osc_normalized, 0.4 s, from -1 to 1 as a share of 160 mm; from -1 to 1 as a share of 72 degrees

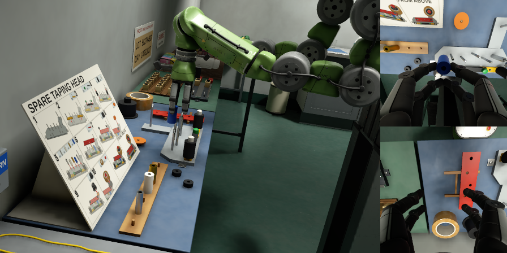R 571 -352 129, -1 0 -100, 0 100 0, 77, tips 18 -46 147, 18 47 147, -18 46 147, -18 -46 147. L 531 93 164, 0 1 -100, 2 -100 -1, 20, tips 19 17 146, 18 -18 146, -18 -6 146, -18 5 146. Base. Camera 416 1180 525, 7 -93 -35, -98 -12 13

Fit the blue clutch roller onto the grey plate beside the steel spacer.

[0.000, -0.002, -0.001, 0.000, 0.000, 0.000, -0.21, 0.000, 0.000, 0.000, 0.000, 0.000, 0.000, 0.000, 0.000, 0.000, 0.000, 0.000, 0.000, -0.041, -0.514, -0.053, -0.004, 0.003, -0.291, 0.92, 0.000, 0.000, 0.000, 0.000, 0.000, 0.000, 0.000, 0.000, 0.000, 0.000, 0.000, 0.000, 0.000, 0.000, 0.000]
